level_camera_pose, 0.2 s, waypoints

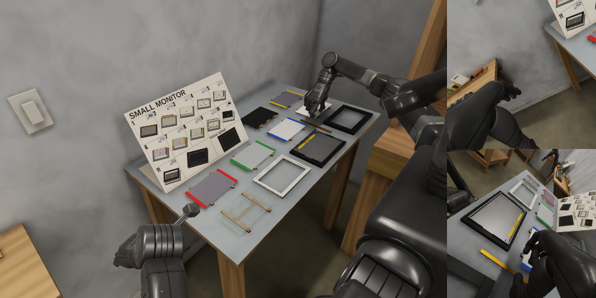R 355 650 1023, 1 100 0, -70 0 -72, 23, tips 16 20 107, 17 73 108, 6 44 74, -10 41 66, -21 39 59. L -212 603 342, 0 100 0, 82 0 -58, 96, tips 15 12 123, 21 -106 124, 4 -106 125, -13 -107 122, -28 -104 102. Base. Camera 706, -4 62 79, 100 7 0
R589662506501600500430500428023t500500500i500500500m500500500r500500500l500500500 L447651335500600500582500442096t500500500i500500500m500500500r500500500l500500500 B500500500

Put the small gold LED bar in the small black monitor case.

R589665506500600500429500429011t501509499i501493499m501500500
